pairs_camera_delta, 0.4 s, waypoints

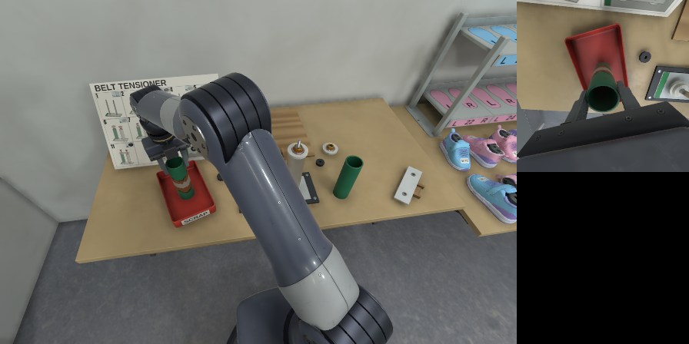R -246 -18 756, 1 63 78, 86 -40 31, 52. Base. Head -8 51. Camera 729, 0 -63 -78

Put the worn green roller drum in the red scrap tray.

position x=+0 y=-1 z=+0 grip=+16 | base forward=+0 left=+0 turn_left=+0.0 | head pan=-0.1 tilt=-0.1
